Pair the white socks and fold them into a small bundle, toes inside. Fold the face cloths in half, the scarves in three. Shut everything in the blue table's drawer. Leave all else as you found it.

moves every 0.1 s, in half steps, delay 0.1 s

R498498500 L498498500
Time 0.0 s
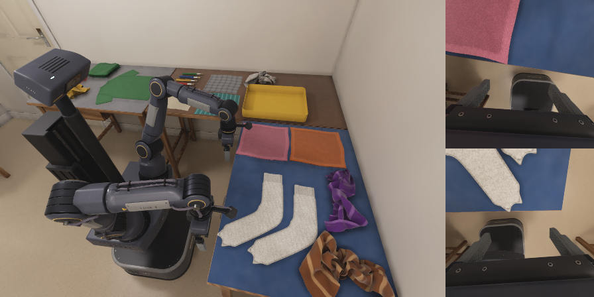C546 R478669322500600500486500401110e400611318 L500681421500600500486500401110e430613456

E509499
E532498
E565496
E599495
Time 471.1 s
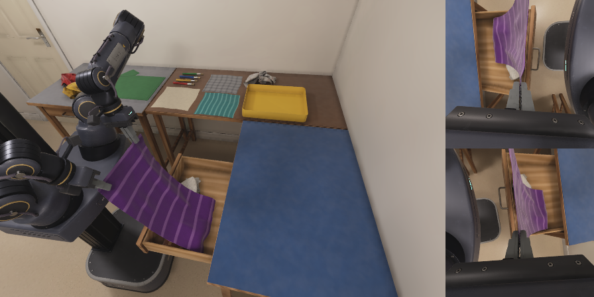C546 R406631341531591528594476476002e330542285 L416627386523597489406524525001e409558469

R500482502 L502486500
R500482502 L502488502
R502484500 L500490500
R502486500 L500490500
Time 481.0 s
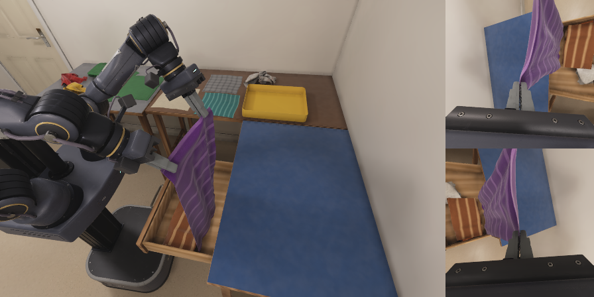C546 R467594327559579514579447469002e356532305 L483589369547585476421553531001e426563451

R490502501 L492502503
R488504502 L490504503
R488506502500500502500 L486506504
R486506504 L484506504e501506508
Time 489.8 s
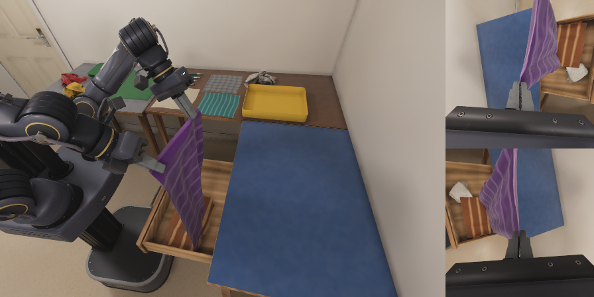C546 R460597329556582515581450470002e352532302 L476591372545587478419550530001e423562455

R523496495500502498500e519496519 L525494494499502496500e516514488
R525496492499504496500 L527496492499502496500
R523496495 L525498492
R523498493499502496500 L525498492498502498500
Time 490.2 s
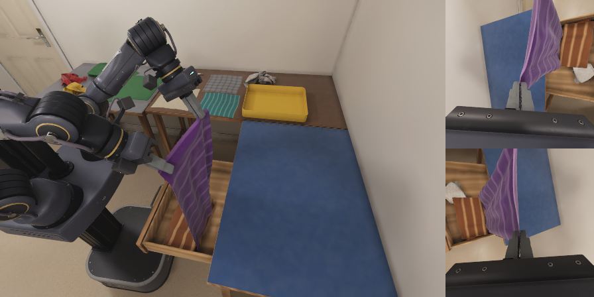C546 R465596327557581514580449469002e356532306 L482591370546586477420552531001e426564452

R520504495500502498500 L523504495
R518510495 L520510497500502498500
R512512498 L514512496
R508516497 L508514497
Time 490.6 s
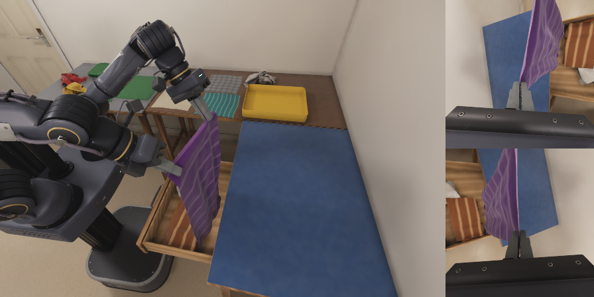C546 R470598326558580513579448468002e360532308 L487593369547585476421552532001e428566451

R502516500 L504516497
R498516500 L500516500
R496512501 L498514500
R496512501 L496512503
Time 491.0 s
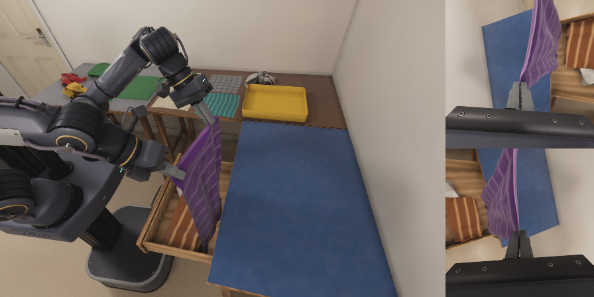C546 R470601326558580513579448468002e361532308 L488596369547585476421552532001e429567451

R496510501 L496508503
R496508501 L496506501
R496504501 L496504501
R496502501 L496502501
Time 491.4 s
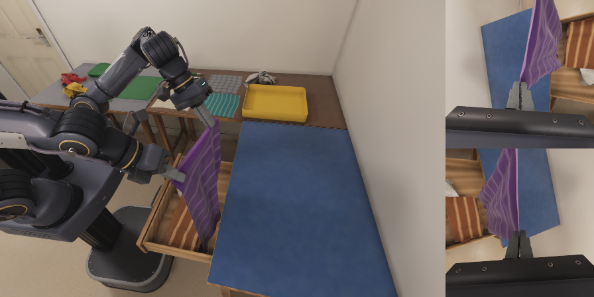C546 R470604326558580513579448468002e361532308 L487598369547585476421552532001e429568452

L496500501
hold
hold
hold
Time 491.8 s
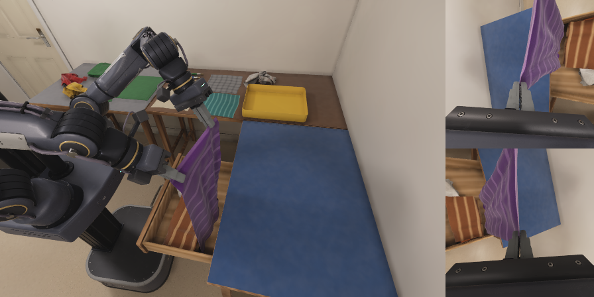C546 R470604326558580513579448468002e361532308 L487598369547585476421552532001e429568452

hold
hold
hold
hold
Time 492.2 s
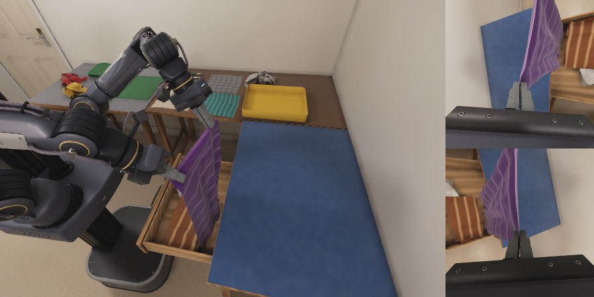C546 R470604326558580513579448468002e361532308 L487598369547585476421552532001e429568452

hold
hold
hold
hold
hold
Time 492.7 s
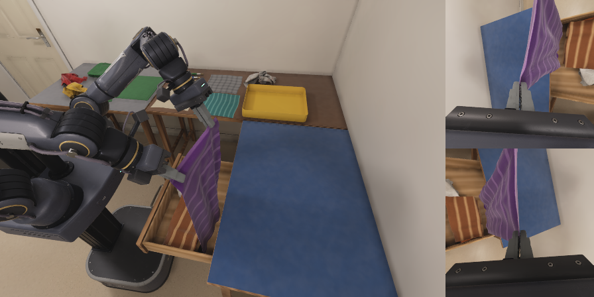C546 R470604326558580513579448468002e361532308 L487598369547585476421552532001e429568452

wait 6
R496500501 L496498501
R492500501 L494498501
R490498501 L490498501
R488498502 L488498502500500502500
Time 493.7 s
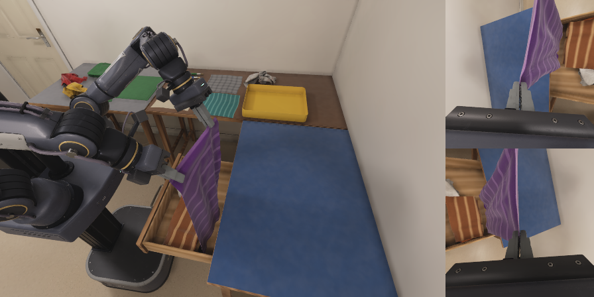C546 R469604327558580513579448468002e361532308 L486598369547585476421552532001e428567453

R486498504 L484500504e501504506
R482498505500500502500 L482500505
R480498505 L480500505
R478498503 L479498505
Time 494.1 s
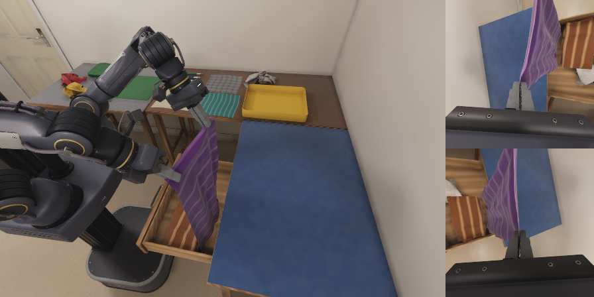C546 R466604327557581513580449468002e358532307 L483599370546586476421552532001e427567454

R476500503 L477498505500500502500
R475500506500500502500 L473498506
R475498506 L473498506500500502500
R475498506502500502500 L473498506500500502500
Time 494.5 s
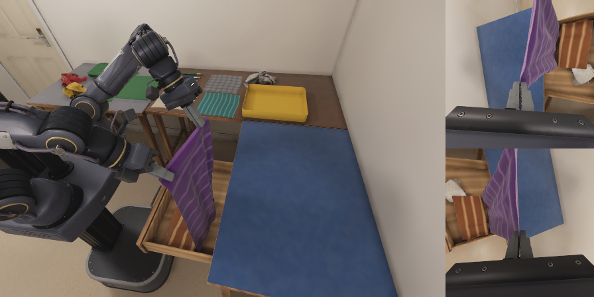C546 R461604328557581514580449468002e355532305 L478598371545586476420551532001e425566456

R475500506502498502500 L473500506501498504500
R475500506 L473500506e495498507
R475500506500498502500 L473500508502498502500e495500507
R475500506501498504500 L473502508502498502500
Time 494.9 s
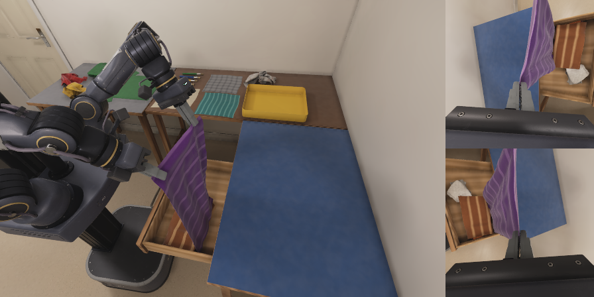C546 R457604329556582515581451468002e351533302 L473599372544587478419549531001e424565458

R477502505 L473502506501498504500
R477502505500498502500 L473502506501498504500
R477504505502498502500 L473502508
R477504505502496502500 L473502508502498502500
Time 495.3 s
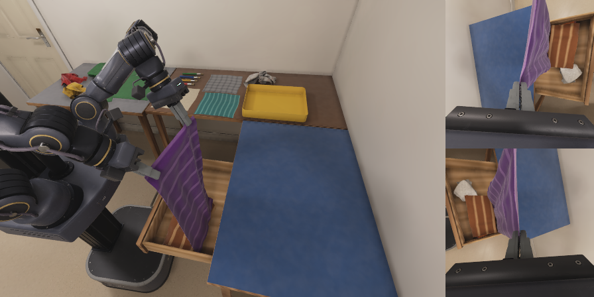C546 R452605330554583517583453469002e348533300 L468599374542588479417547531001e421563460

R477504505500496502500 L473504506
R477504505501498504500 L473506506501496504500
R479506505501498504500 L473506508
R479506505 L475506508500498502500
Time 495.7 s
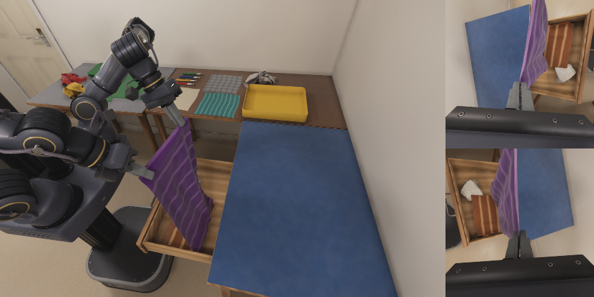C546 R448606331551584518584455471002e346534298 L463601375541589480416545529001e419562461

R479508505500498502500 L475508506502498502500e497500507
R479510505500498502500 L475510506502498502500
R480510505502498502500 L475510506501498504500
R479510505502498502500 L475510506501498504500
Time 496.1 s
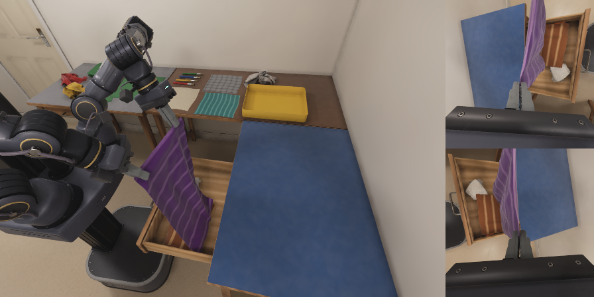C546 R444608332550584519585456472002e344535297 L458603376540590482415544528001e418561463

R479510505501498504500 L475510506
R479510505501498504500 L475510506500498502500
R479512505500498502500 L475512508500498502500
R480512505500498502500 L477512505500498502500
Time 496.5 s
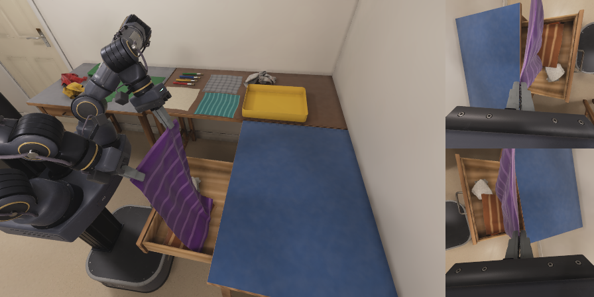C546 R440611333548585521587458473002e342535295 L453605378538591482413542527001e416560464

R479514505500498502500 L477512505501498504500
R480512505501498504500 L477512505501498504500e501504504
R480514505 L477514505503498504500
R480514505500498502500 L479516505
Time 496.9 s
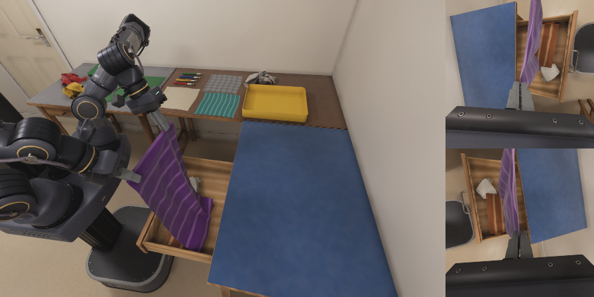C546 R436614334546586521588460474002e341536294 L449608379537592484412540526001e415561465

R480516505502498502500 L479516505500498502500
R480516505503498504500 L479514505500498502500
R480516503 L479516505
R480516503500498502500 L480516505500500502500
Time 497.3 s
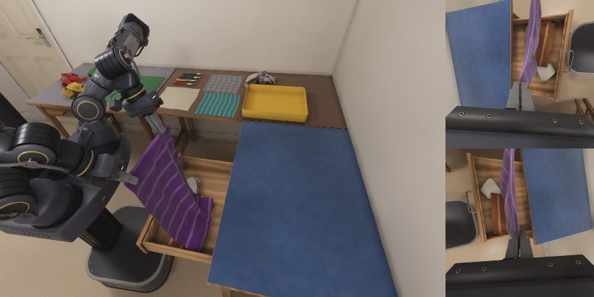C546 R432617335544587523589462474002e340536294 L444612379536592485411538525001e414560466

R482516505 L480516505501500504500
R482518505500500502500 L480518505
R484518504500500502500 L480518505500498502500
R484518504501500504500 L480518505500498502500
